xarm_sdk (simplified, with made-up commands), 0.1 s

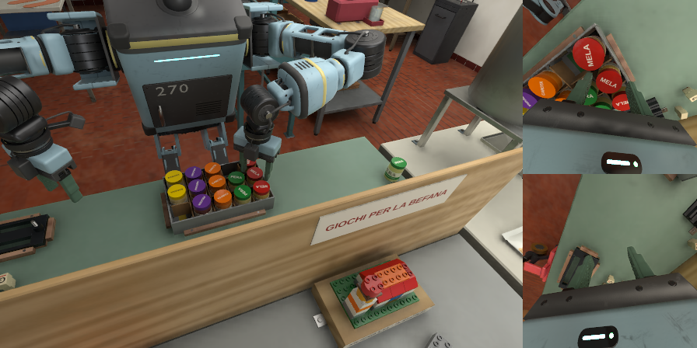R 409 -328 155, 0 0 -100, 70 71 0, 61. L 408 110 79, 1 -1 -100, 71 71 0, 61. Base. Camera 917 -95 631, -64 28 -72, 35 94 6
right.set_servo_cartesian([409.4, -327.5, 154.7, 179.9, 0.3, 135.4])
right.set_gripper_position(469)
left.set_servo_cartesian([408.4, 110.4, 78.7, -180.0, 0.4, 134.9])
left.set_gripper_position(469)
base.move(0.0, 0.0, 0.0)

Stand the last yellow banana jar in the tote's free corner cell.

right.set_servo_cartesian([408.9, -327.8, 154.9, 180.0, 0.3, 135.4])
left.set_servo_cartesian([415.7, 124.5, 110.7, -179.9, 0.3, 134.9])
base.move(0.0, 0.1, 0.0)
